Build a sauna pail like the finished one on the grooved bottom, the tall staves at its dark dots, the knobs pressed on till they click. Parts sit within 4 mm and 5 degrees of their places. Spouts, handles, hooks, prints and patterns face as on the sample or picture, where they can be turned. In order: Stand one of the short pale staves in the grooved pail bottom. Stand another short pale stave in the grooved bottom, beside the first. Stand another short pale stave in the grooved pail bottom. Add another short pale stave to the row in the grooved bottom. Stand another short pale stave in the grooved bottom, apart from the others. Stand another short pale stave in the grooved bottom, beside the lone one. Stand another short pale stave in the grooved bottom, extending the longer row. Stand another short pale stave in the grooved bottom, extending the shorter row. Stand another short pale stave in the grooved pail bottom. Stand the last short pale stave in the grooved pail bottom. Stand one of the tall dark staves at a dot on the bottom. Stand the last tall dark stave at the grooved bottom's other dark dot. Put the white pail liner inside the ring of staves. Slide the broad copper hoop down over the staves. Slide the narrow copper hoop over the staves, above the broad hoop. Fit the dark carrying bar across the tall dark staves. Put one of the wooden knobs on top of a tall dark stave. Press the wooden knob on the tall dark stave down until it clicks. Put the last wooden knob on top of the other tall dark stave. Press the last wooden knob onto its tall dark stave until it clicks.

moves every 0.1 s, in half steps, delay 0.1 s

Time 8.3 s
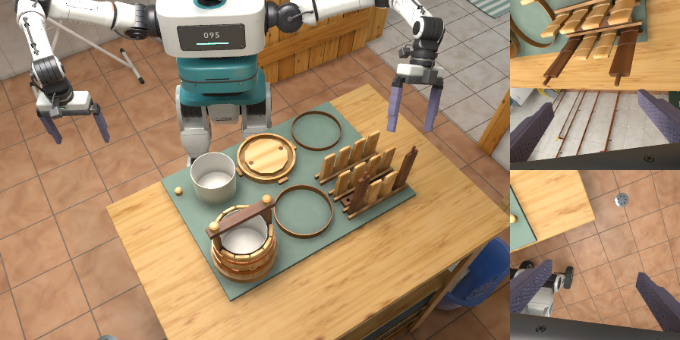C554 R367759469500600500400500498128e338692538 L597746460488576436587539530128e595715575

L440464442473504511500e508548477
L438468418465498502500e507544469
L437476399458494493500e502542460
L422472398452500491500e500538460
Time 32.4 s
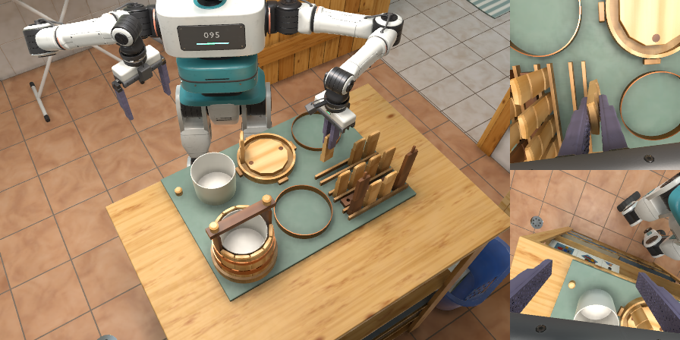C554 R413751495500600500571500570128e345707517 L546785482500600500441500581014e592725542

L383502541501478503500
L383500541501476503500
L383500543501476503500
L383500543501476503500
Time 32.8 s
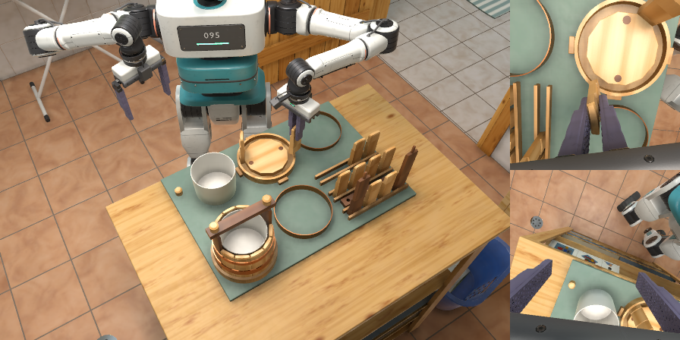C554 R413751495500600500571500570128e345707517 L520785492501600500428500569014e586722531

L383500541501476503500e434474423
L390500539501478503500
L401498534499480502500
L422500527499484502500
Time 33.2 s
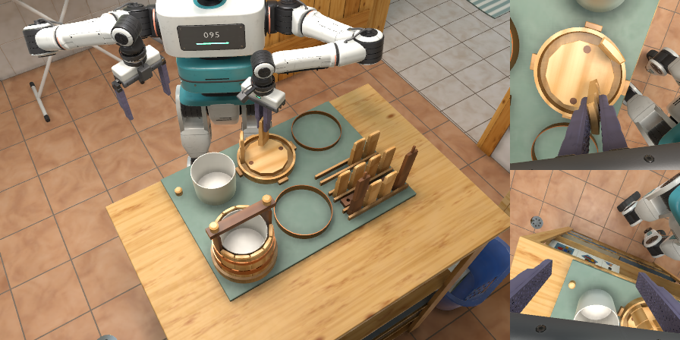C554 R413751495500600500571500570128e345707517 L498785500500600501418500557014e572716514

L445502516501488503500
L468506501
L483512489500496500500
L487518483500498500500
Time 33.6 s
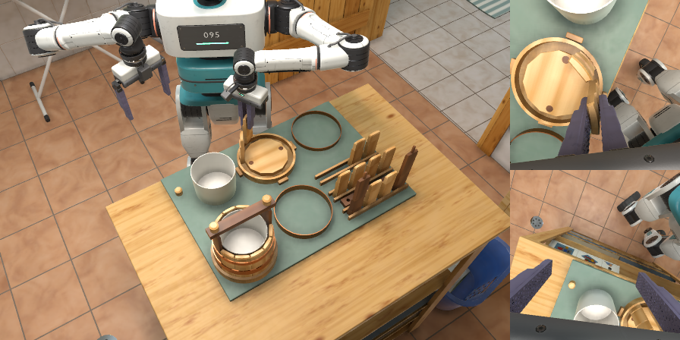C554 R413751495500600500571500570128e345707517 L485786503499600501413499550014e561715506

L488524479
L494528487
L498528495
L500524500
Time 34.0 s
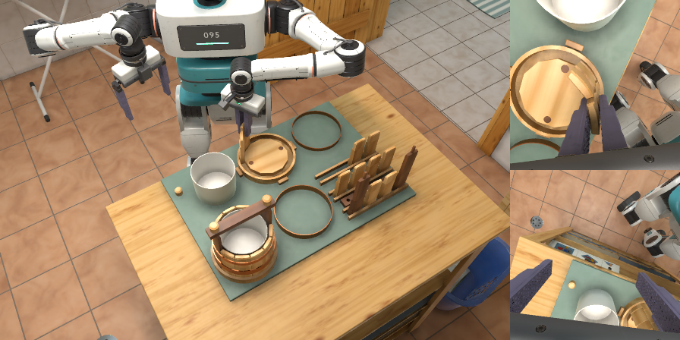C554 R413751495500600500571500570128e345707517 L483792500499600501413499549014e558718503

L500520500
L500512500
hold
hold
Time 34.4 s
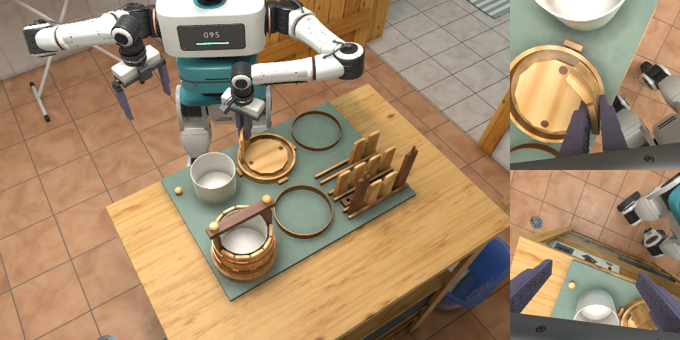C554 R413751495500600500571500570128e345707517 L483795500499600501413499549014e558720503

L500502500500500500516
hold
hold
hold
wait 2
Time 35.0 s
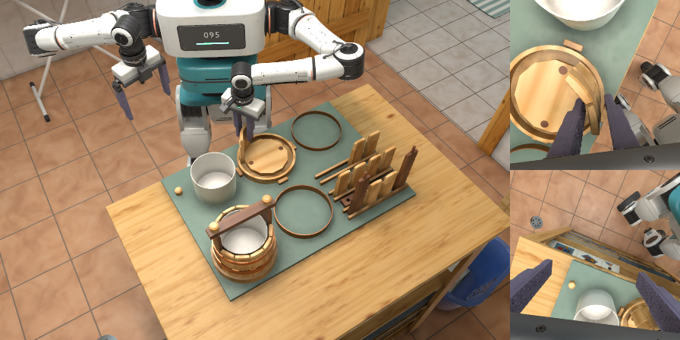C554 R413751495500600500571500570128e345707517 L483795500499600501413499549030e558720503

L500492500
L500482500
L501464498
L501440498e503462510
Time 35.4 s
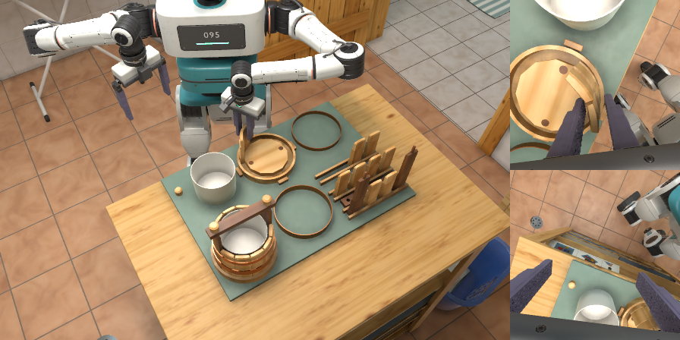C554 R413751495500600500571500570128e345707517 L483794500499600501413499549030e558719503

L504426499
L513426500500502500500
L534444495500506500503
L559470489500510500500
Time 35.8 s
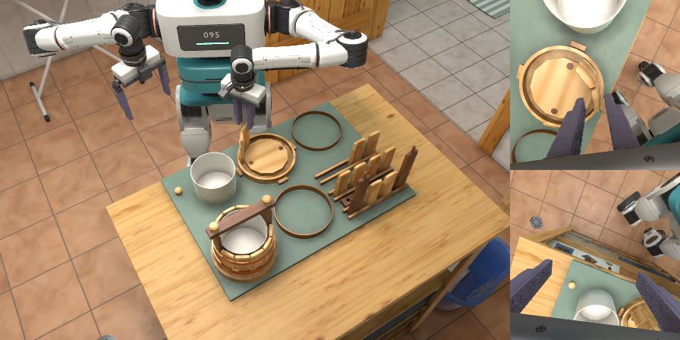C554 R413751495500600500571500570128e345707517 L484779500499600500413499550030e560711506

L584488485501514498500
R500500500 L602496483501516498500
L610500482500518500500
L613502481500520500500
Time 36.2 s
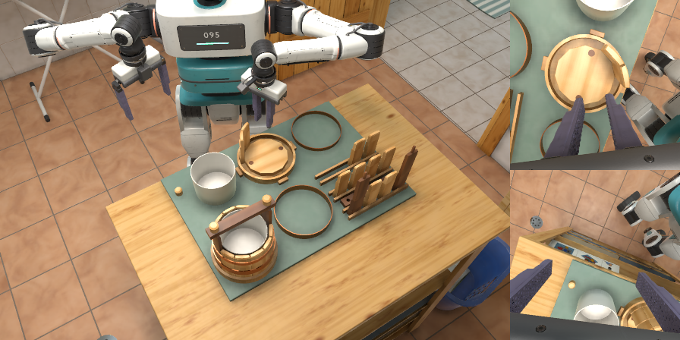C554 R413751495500600500571500570128e345707517 L501774497499600500419499558033e574714517

L613502481501520498500
L613500481499518497500e547516576
L614500479499518497500
L614500479499520497500
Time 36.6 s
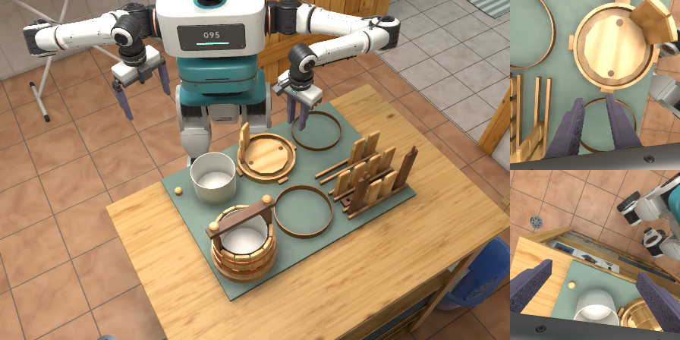C554 R413751495500600500571500570128e345707517 L527775493499600500428499569033e588720535

L613500481501520498500
L613500481501520498500
L611500480499518497500
L604500482499518497500
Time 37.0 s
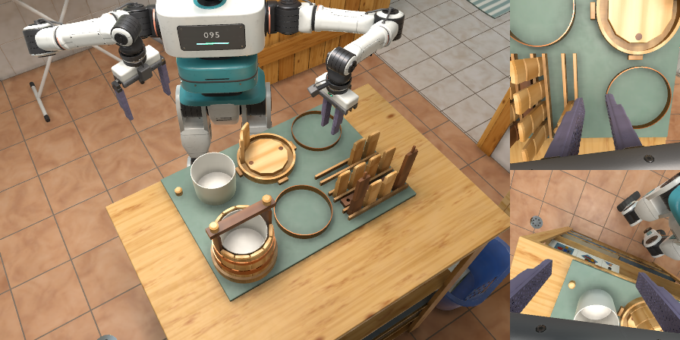C554 R413751495500600500571500570128e345707517 L549774489499600501438499578033e594725549

L585510484499516497500
L562526488499510497500
L537534492499506497500
L514532497
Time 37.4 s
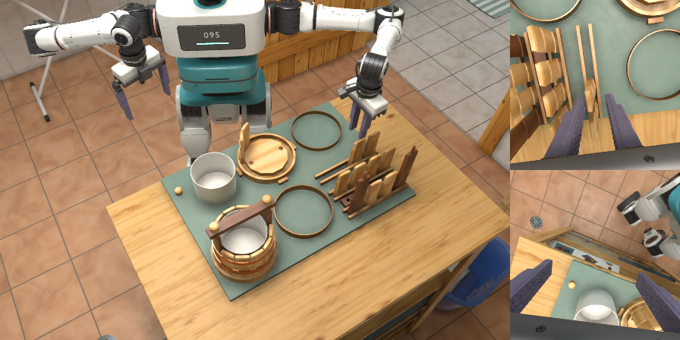C554 R413751495500600500571500570128e345707517 L571777485499600500448500585033e596727555

L503520499
L500508500500500500500
hold
hold
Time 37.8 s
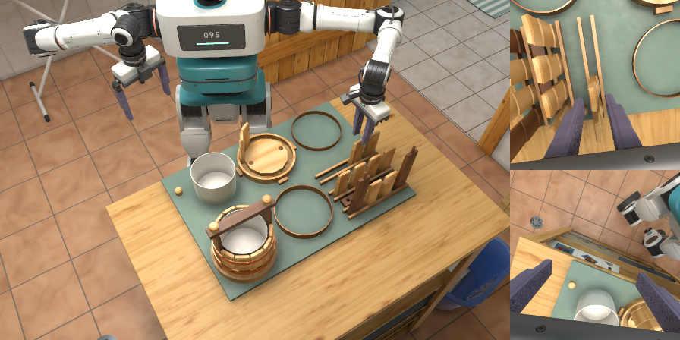C554 R413751495500600500571500570128e345707517 L573782485500600500449500586033e596728556

L499508497
L499518497
L499534497
L500548500
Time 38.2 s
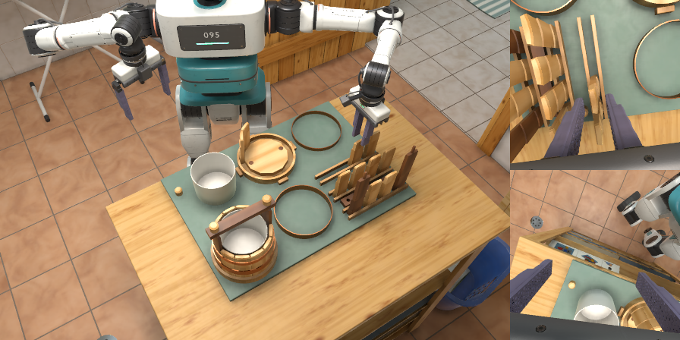C554 R413751495500600500571500570128e345707517 L573784485500600500449500586033e596728556

L500550500
L500544500
L500534500
L500522500
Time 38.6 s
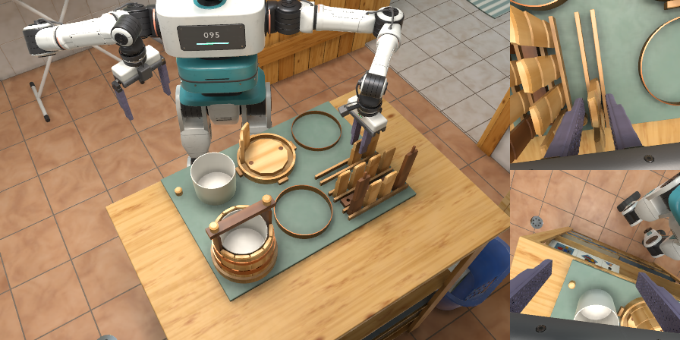C554 R413751495500600500571500570128e345707517 L573793485500600500449500586033e596730556

L500510500
hold
hold
L500500500500500500467
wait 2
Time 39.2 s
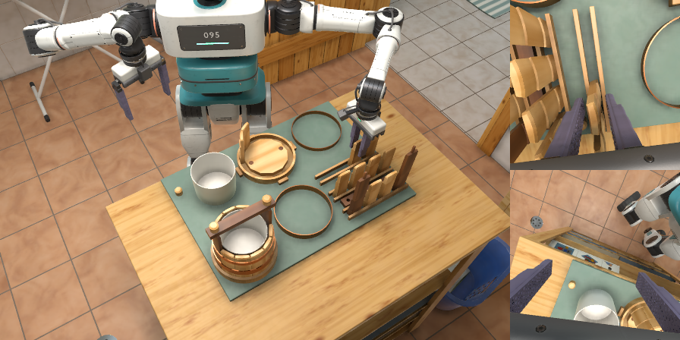C554 R413751495500600500571500570128e345707517 L573797485500600500449500586033e596730556

hold
hold
hold
L500498500
L500492500
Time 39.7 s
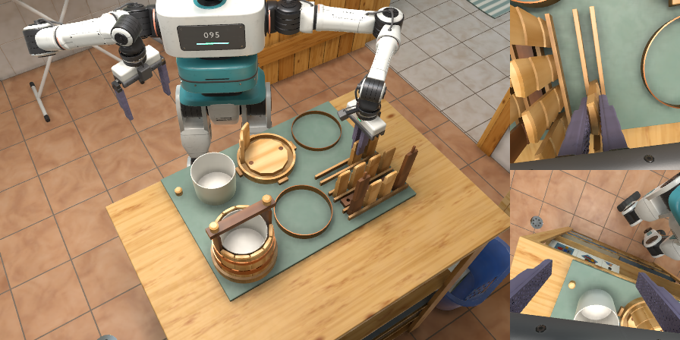C554 R413751495500600500571500570128e345707517 L573797485500600500449500586014e596730556

L500484500
L500474500
L500466500
L500470500
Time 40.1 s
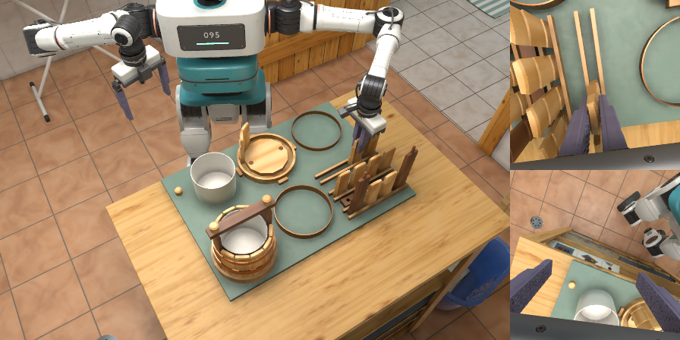C554 R413751495500600500571500570128e345707517 L573794485500600500449500586014e596730556

L500480500
hold
L500498500
hold
